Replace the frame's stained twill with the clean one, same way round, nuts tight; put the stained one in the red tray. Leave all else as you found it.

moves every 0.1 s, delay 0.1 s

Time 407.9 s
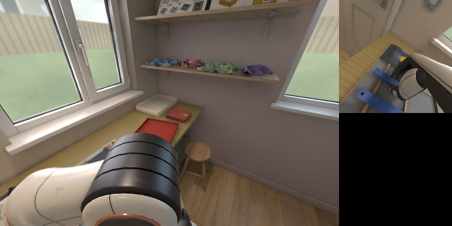C529 R366649285498600494415502552020t521547675i533588678m509588677r486560579l469560572e490537276

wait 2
R501500500
R502502500
R502503500
R502504500
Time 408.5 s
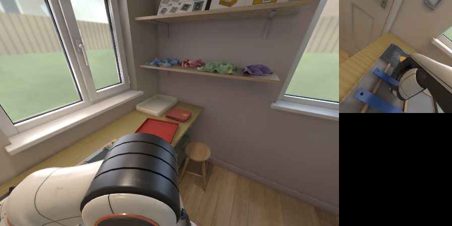C529 R366649285498600494415502552020t521547675i533588678m509588677r486560579l469560572e489537276

R501504500
R501504500
R501502500
R501499500
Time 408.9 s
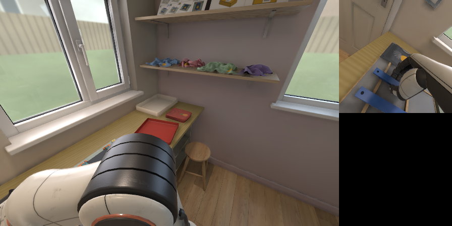C529 R366651285498600494415502552020t521547675i533588677m509588677r486560579l469560572e489537276

hold
hold
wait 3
Rt500511497i500494498m500494498
Rt500503500i500499500m500499500
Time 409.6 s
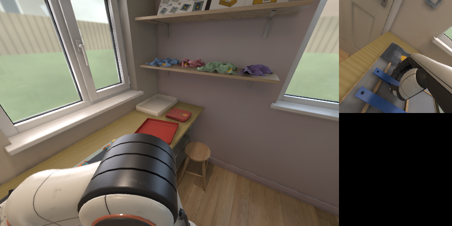C529 R366651285498600494415502552020t520547675i533588677m509588677r486560579l469560572e489537276

Rt500499500i500501500m500501500
Rt500499500i499502500m500502500
Rt500499500i500502500m500502500
Rt500498500i500503500m500503500
Rt500497500i500503500m500503500
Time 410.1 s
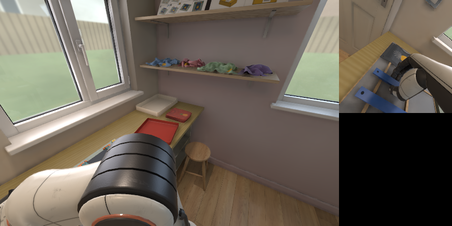C529 R366651285498600494415502552025t520544676i533590678m509590677r486560579l469560572e489537276

Rr500499501l500499501
Rt501497500i500502500m500502500r500499505l501497504
Rt501497500r500498505l500498504
Rt501497501r500498510l501498508
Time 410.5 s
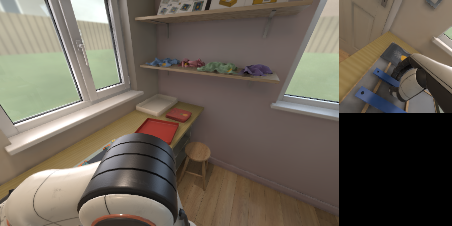C529 R366651285498600494415502552030t520541676i533593678m509593677r486559581l469558574e489537276

Rm500501501l500499505
Rr500499506
Ri500501500r500500503l501500502
R501495501500499500500r500500503l501500502
